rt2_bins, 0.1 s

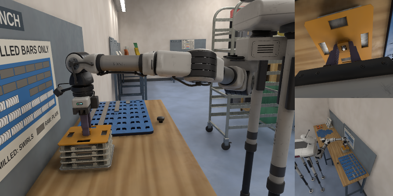R 781 306 106, 0 0 -100, 24 -97 0, 27. Base. Camera 462 926 377, 17 -95 -24, -99 -17 -3

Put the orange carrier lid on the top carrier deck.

0 128 128 128 128 128 128 213 128 128 128
